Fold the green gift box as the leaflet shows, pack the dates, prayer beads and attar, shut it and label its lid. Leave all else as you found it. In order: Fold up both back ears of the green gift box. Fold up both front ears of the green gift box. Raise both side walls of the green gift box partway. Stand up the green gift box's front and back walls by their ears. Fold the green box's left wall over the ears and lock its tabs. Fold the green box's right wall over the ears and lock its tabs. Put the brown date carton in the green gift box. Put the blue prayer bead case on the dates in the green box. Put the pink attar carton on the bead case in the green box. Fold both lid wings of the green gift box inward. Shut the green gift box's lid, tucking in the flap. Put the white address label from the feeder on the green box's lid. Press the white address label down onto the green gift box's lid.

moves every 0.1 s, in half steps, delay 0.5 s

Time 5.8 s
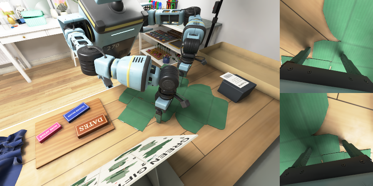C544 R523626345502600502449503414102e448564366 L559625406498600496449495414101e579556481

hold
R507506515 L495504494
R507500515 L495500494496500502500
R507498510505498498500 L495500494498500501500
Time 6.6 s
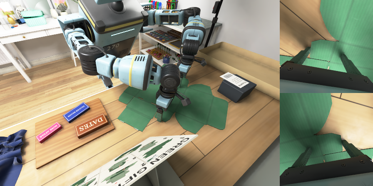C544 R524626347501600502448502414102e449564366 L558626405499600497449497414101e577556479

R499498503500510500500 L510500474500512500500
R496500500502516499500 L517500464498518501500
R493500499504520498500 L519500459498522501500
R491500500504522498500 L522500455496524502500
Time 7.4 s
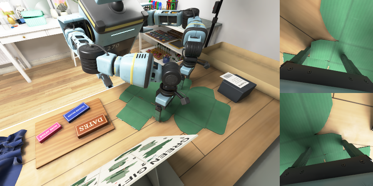C544 R522625345497600496439495421102e449562366 L563625399502600504439505421101e573556471

R498498505502514499500 L505500467497516499500
R501494508499508503500 L499494478500510496500
R506486508497502503500 L493486490502504495500
R511470510506500493500 L490470492493502508500
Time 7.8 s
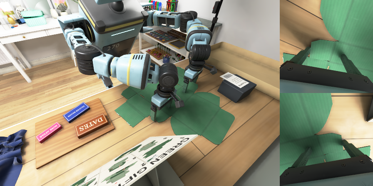C544 R519625345497600497427495432102e446562365 L567625391503600504428505431101e569558466

R515454513518498477500e471484484 L483454488482500523500
R522446519524498470500e466488482 L477448482476500530500
R525448522525500469483e469494485 L471450480475502531484
R528462523524500470500 L470462478476502530500
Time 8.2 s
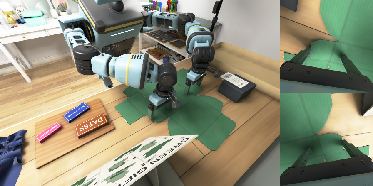C544 R518624345495600496421493439102e445561364 L570624386506600505422507438101e564559460

R529476524524498470467 L468476477476502530468
R528494523523498474500 L470496478480502529500
R527510521521498478470 L473512479485502524470e509520511
R527522521515498485500 L473524479489500518500
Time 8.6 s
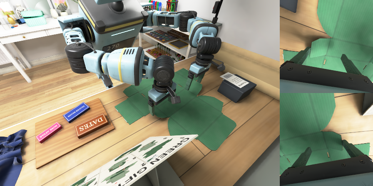C544 R520614346509599507422511439102e441558362 L567615384491599493422489438101e568557464

R526532519510500489481 L473532479491500513481
R527542521 L474542481
R528544523 L472544477
R528536523 L470536478499500503500
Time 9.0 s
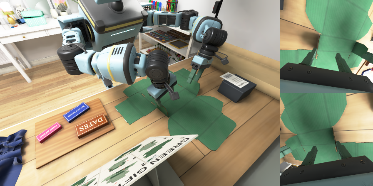C544 R524607350527594520426534442056e436559360 L563607381474594479426466442056e571557468

R523538518 L477538482
R517538514 L483538486
R510532507 L490532492
R506518504 L496518495
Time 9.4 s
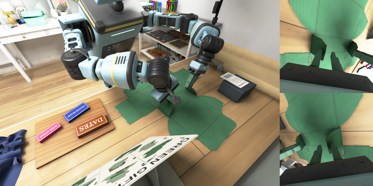C544 R530613355533591526429542444029e436564360 L557613376467591474428458444030e571561468

R500502500 L500502500
R494476496496500506500 L506476504504500494500
R486446489492500512500 L514448511509500487500
R471436480489500514500 L528436523511500486500
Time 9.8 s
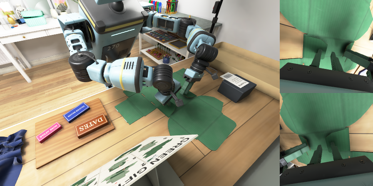C544 R534621358533591526429542444030e441568362 L553621373467591474429458444030e568566464

R458444471489500514500 L539444533511500486500
R455456463489500514500 L547454536511500486500
R453464469489500514512 L540464541511500486512
R441476500492500512500e454470486 L515478557510500489500
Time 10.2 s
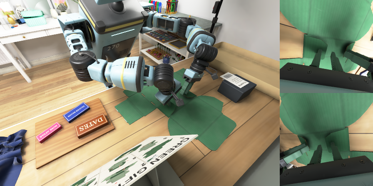C544 R533616357529593523427537443029e442565362 L554616374471593477427463443030e567562463

R432488533495500509520 L483490575507500492514
R426500551494500507500 L467500583506500493500e539480568
R429510556494500507511 L463510583504500494511e534484561
R433522556496500506500 L461520579505500496500e525494555
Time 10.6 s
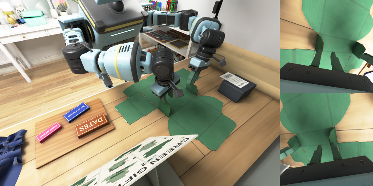C544 R525607351521597515424526440029e439558361 L562606380480597484424474440032e569556465

R439528558496500506512 L459528575506500495512e521500546
R439534558496500506500 L458534573506500495500e516500541
R440532558496498506511 L458534572505500496511
R440534558497500508500 L458536572506500495500
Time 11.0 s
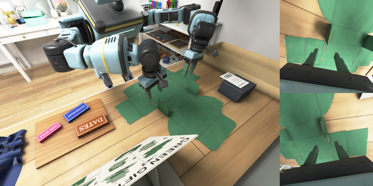C544 R510605358514598510422518439060e427554358 L558605397487598489423483439060e576551477

R441532555496500506512e473500499 L459532569506500495512
R451530546494500507500 L465528559506500495500
R464522536496500506500 L472522545505500496500
R479512521 L487514525
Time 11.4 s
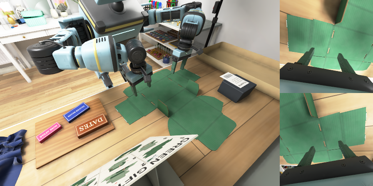C544 R496611371510599507422513439083e415554355 L549611413491599492422488438084e581550488

R494504505 L497504508502500499500
hold
hold
R501520502499500503500 L499520498
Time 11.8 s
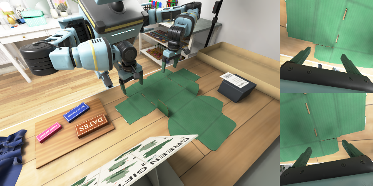C544 R485617382506600503422507438100e409555355 L541617427495600496422494438100e583551494

R502538504 L497540497
R503540503 L497540497
R506528504 L496528495
R508514507 L493514494
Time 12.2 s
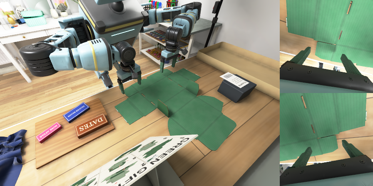C544 R483619384505600504421506438100e408555355 L540618429496600497422495438100e583551495

R510504508 L490508493
R513504509 L487508491
R513504509 L483506488e494496487
Le497496493
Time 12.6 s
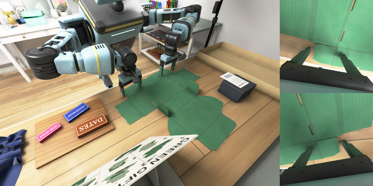C544 R484626384503600503421505438100e411559354 L539625429496600497422495438101e583555493

hold
L494506496
hold
hold
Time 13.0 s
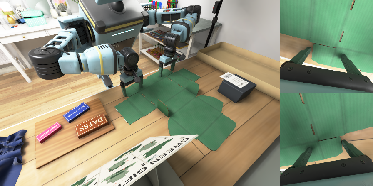C544 R485626386502600502421503438101e413559355 L538626428498600498422497438101e582555491

R503502503502500499500 L493504494499502503500
R504500505499500503500 L491500495500502500500
R504496505495500504500 L491498495503502497500
R504494505493500508500 L491496495507502492500
R504492505493500510500 L491492495508502490500
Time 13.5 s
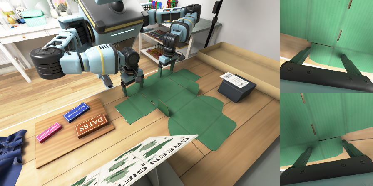C544 R486626386502600502421503438100e414559355 L538626427498600498422497438101e582554489

R506486504494500507500 L491488495506502493500
R510470507506500493500 L488472492493502508500
R514454511518500477500e456486496 L484454490482500523500
R519448518524498470500 L477448484476500530500
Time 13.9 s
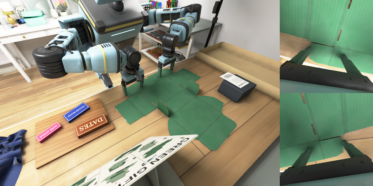C544 R486625386497600497421496438101e418558355 L538625427503600502422504438101e580552486

R525452522525498469484 L474452481475502531484
R525464522525500469500 L474464481475502531500
R528476523525500469470 L470476478475502533468
R525496522523500474500 L472496477480500529500
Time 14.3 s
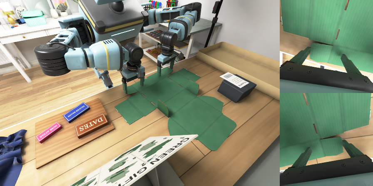C544 R486621386498600498421497439101e419556356 L537621427502600501422502438102e579550485

R525512522521500478470 L472512477483500525469
R525526522517500484500 L473524479488500521500
R525534522512500488481 L473534479490500516482
R527546521 L473546479
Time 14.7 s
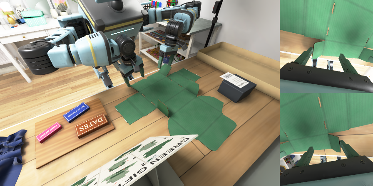C544 R490609389518597513423523440080e408554355 L533609424483597485423478440081e583550495

R530546522 L472546477
R528536523 L472536477
R522540521e529514500 L475538483e490514467
R517538512e520512500 L483538486e494512476
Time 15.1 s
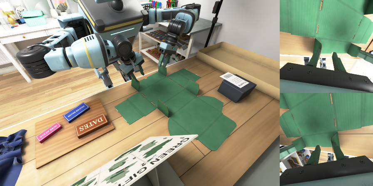C544 R496609394532592524428540443030e405559354 L527608419468591475428460443030e585555498

R510530507 L490530492
R506516504 L496516495
R501504502 L500504500
R494478496498500505500 L504478505505500496500
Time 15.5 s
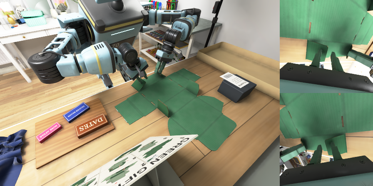C544 R501617398533591526428541444030e410563354 L522617415467591474429458444030e583559493

R484450490492500512500 L514450511510500489500
R471438480489500514500 L528438523511502486500
R461444472489498514500 L539444533511500486500
R456454465491498513500e472460502 L545454537511500486500e502456528
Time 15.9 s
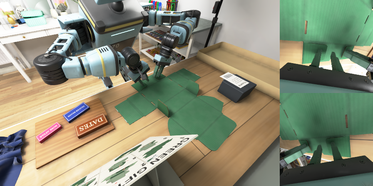C544 R502622399533591525428541444030e414565355 L520621414468591474429458444030e582561490

R453462460491500513514 L549464535511500486514
R453476444491500513500 L565478532508500490500
R455492428493500510523 L580490527507500492527
R459502420494500507500 L590500521506500493500
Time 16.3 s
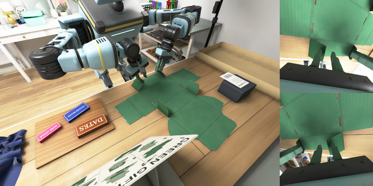C544 R498612396525595519425532441030e414559355 L525611417475595480425468441030e582555490

R464510415494500507515 L590510514505500491514
R476524417495500509500e478504501 L587524503507500490500e505506520
R487536418495500509514 L583536494507500492515
R497542420493500508500 L579544484506500493500
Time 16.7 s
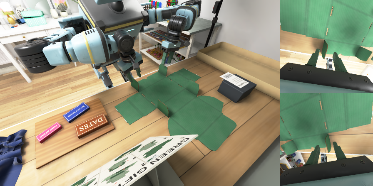C544 R488605385516598513423520439050e406552355 L538605425483598487423479439051e583548498

R500546423493500508514 L575548482506500493515
R502542436494502507500 L562540483505500491500
R500532452494500505500 L547532488505500491500
R501516473 L525516493
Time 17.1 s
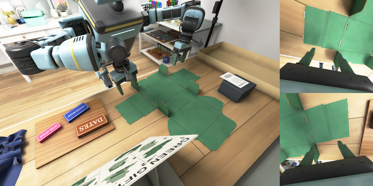C544 R481608367510599509422514439079e398554355 L557608427489599492422486439078e585550505

R500506491498500501500 L508504499
hold
L500500500
R500502500 L500504500
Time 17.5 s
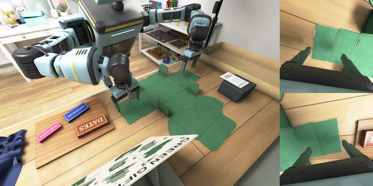C544 R481618350504600504422506438100e401558355 L573618423495600497421494438101e585555501

R503518501 L501520497
R503536503500502500500 L501538497
R503536503 L498536496
R505524502 L496526495e499504492
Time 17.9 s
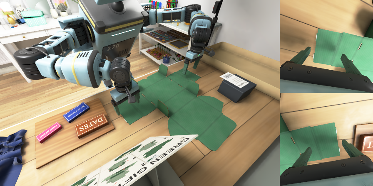C544 R481619349504600503422505438100e402558354 L574618423496600497421495438101e585555501

R507512506 L493512494
R510504507 L490506492
R513504509 L486504489
R513502509 L486504489
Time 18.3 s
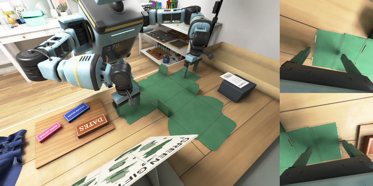C544 R481624349504600503421505439100e402560354 L574624423496600497421495438101e585557500

R510502508500498500500 L490502492500500500500
R508500507499498503500 L490500493501500497500
R508496507496500506500 L490496493504500494500
R508492507493500508500 L490492493507502492500
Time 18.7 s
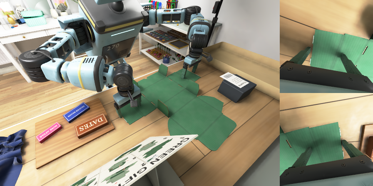C544 R482626350503600502421504439100e404561354 L573626422497600498421496438101e585557498

R510488507493500508500e525482502 L490490493507502492500
R510482508496500506500 L488484492504500494500
R514466511507498492500 L484468490493500508500
R518452516518498477500 L479452488480502524500
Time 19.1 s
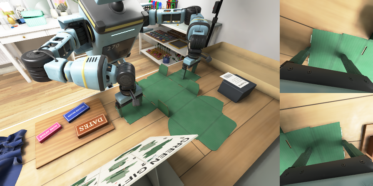C544 R483626351500600500421500438101e406561354 L573626421500600500422500438102e584557496

R525444522523500468500 L471444480475502531500
R532446527525500467500 L464446474475502533500
R539454533526498466500 L457454469474502534500
R536468532525498469500 L460468470475502533500
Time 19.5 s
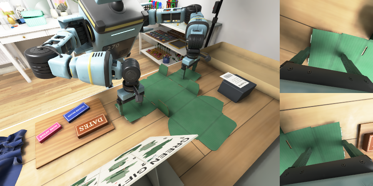C544 R484623351494600495421492439102e410558355 L572623421507600505422508438103e583554492

R511490510519498478500 L485490491484502523500
R480512485 L518514516e507512536
R461542472 L537544529495500509500
R457562467e456524504 L541562532
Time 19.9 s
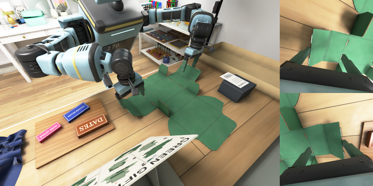C544 R488610354514599510422517440102e404557355 L568610418487599489423483439102e584553499

R472546477 L528548523
R490516492
hold
hold
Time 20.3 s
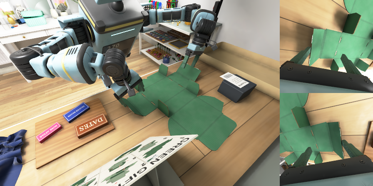C544 R486610353525595519425531441100e396560355 L570610419476595481425469441101e586557506

R506516504502502499500 L497516499498500501500
R510530507503502497500 L497530497
R514524511 L490524492499500503500
R520502515 L480502485
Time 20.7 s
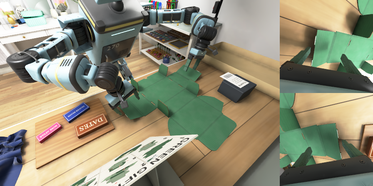C544 R482616350525595520426532441100e392562355 L573616422474595480426467442101e587560509

R527464521 L471464480
R531432525 L467432475
R535430530 L464430473e494462472
R538444531e532470499 L461444472
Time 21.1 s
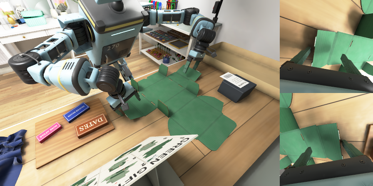C544 R483620351527594521426534442100e393564355 L573620422474594479426466442101e587561509

R537452529 L463452471
R534456526500500500488 L466458474500500500487
R535458528499500503500 L464458473503500497500
R537460529498500505473 L460460470504502494466
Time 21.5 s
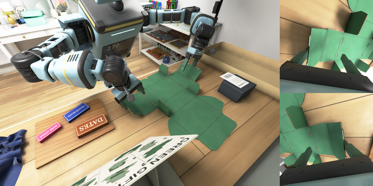C544 R489611356527594520426534442100e397562355 L566611417473594479426466442101e586559505

R541468532495500504500 L459466468504500494500
R546476534497500503472 L457476467503500497472
R550486537502500499500 L451486465499500503500
R550498539506500493483e537498505 L450498461494500507484
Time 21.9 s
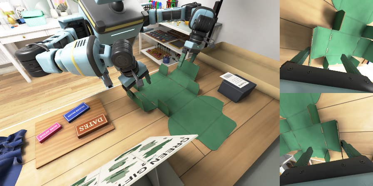C544 R497601362526594520425533442088e405556355 L559601411474594479426467442093e584553499

R551510541508500488500e528508505 L449510459492500510500
R550516539509500487500e530514504 L450518461491500513500
R534516526 L465516472493500510500
L486510489498500501500
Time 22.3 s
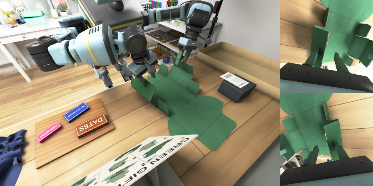C544 R507594369523596518424530442047e416551356 L549594404477596482425471441046e580547489

R479492483494500507500 L523492516505500491500
R449478459487500515500 L551478541512500483500e504466524
R436472450485500520500 L564472550516500482500
R437472452487502519505 L562470549514500483500
